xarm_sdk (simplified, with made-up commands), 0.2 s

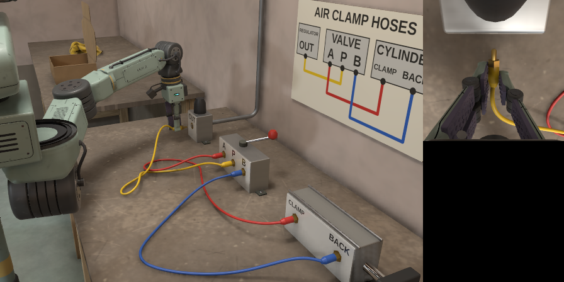R 660 511 62, 6 0 -100, -1 -100 0, 13. Base. Camera 220 -726 579, 38 83 -40, 91 -42 0
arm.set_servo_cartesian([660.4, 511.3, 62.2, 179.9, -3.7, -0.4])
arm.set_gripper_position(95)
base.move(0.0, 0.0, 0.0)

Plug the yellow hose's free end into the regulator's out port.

arm.set_servo_cartesian([672.5, 511.2, 64.2, 180.0, -3.6, -0.5])
arm.set_gripper_position(0)
